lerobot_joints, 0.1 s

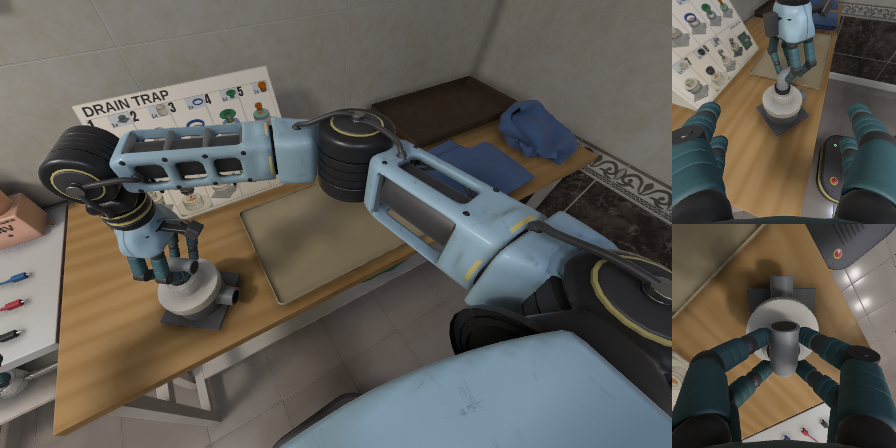R joints 87 0 -85 71 -94 94 110, 473 69 962, -1 -1 -100, -77 63 0, 20, tips 18 -18 129, 19 18 130, -19 18 130, -19 -18 130. L joints 4 48 20 110 109 -92 36, 431 273 1048, 23 -85 -47, -96 -26 0, 112, tips 19 66 131, 19 -66 131, -19 -66 131, -19 66 131. Torso joints 694. Base. Head -32 52. Camera 119 -37 1387, 53 -33 -78, -53 -85 0
{"right_j1.pos": 86.8, "right_j2.pos": 0.1, "right_j3.pos": -85.4, "right_j4.pos": 71.1, "right_j5.pos": -94.4, "right_j6.pos": 93.7, "right_j7.pos": 110.0, "right_grip.pos": 18, "right_thumb_x.pos": 18.3, "right_thumb_y.pos": -18.1, "right_thumb_z.pos": 129.1, "right_index_x.pos": 18.6, "right_index_y.pos": 18.4, "right_index_z.pos": 129.5, "right_middle_x.pos": -18.6, "right_middle_y.pos": 18.3, "right_middle_z.pos": 129.9, "right_ring_x.pos": -18.6, "right_ring_y.pos": -18.4, "right_ring_z.pos": 130.2, "left_j1.pos": 4.0, "left_j2.pos": 47.8, "left_j3.pos": 20.4, "left_j4.pos": 109.7, "left_j5.pos": 109.3, "left_j6.pos": -91.5, "left_j7.pos": 35.7, "left_grip.pos": 100, "left_thumb_x.pos": 18.6, "left_thumb_y.pos": 66.1, "left_thumb_z.pos": 131.0, "left_index_x.pos": 18.6, "left_index_y.pos": -66.1, "left_index_z.pos": 131.0, "left_middle_x.pos": -18.6, "left_middle_y.pos": -66.1, "left_middle_z.pos": 130.9, "left_ring_x.pos": -18.6, "left_ring_y.pos": 66.1, "left_ring_z.pos": 131.0, "t1.pos": 694.0, "forward.pos": 0.0, "left.pos": 0.0, "turn_left.pos": 0.0, "pan.pos": -31.8, "tilt.pos": 51.6}

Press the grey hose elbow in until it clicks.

{"right_j1.pos": 87.0, "right_j2.pos": 0.2, "right_j3.pos": -85.2, "right_j4.pos": 71.4, "right_j5.pos": -94.4, "right_j6.pos": 93.8, "right_j7.pos": 110.1, "right_grip.pos": 5, "right_thumb_x.pos": 18.1, "right_thumb_y.pos": 9.7, "right_thumb_z.pos": 114.9, "right_index_x.pos": 18.6, "right_index_y.pos": -22.9, "right_index_z.pos": 101.6, "right_middle_x.pos": -18.6, "right_middle_y.pos": -23.2, "right_middle_z.pos": 101.0, "right_ring_x.pos": -18.6, "right_ring_y.pos": 23.6, "right_ring_z.pos": 101.0, "left_j1.pos": 3.8, "left_j2.pos": 47.8, "left_j3.pos": 20.5, "left_j4.pos": 109.8, "left_j5.pos": 109.3, "left_j6.pos": -91.5, "left_j7.pos": 35.7, "left_grip.pos": 100, "left_thumb_x.pos": 18.6, "left_thumb_y.pos": 66.1, "left_thumb_z.pos": 131.0, "left_index_x.pos": 18.6, "left_index_y.pos": -66.2, "left_index_z.pos": 131.0, "left_middle_x.pos": -18.6, "left_middle_y.pos": -66.2, "left_middle_z.pos": 130.9, "left_ring_x.pos": -18.6, "left_ring_y.pos": 66.2, "left_ring_z.pos": 131.0, "t1.pos": 694.2, "forward.pos": -0.1, "left.pos": 0.0, "turn_left.pos": 0.0, "pan.pos": -31.7, "tilt.pos": 51.6}
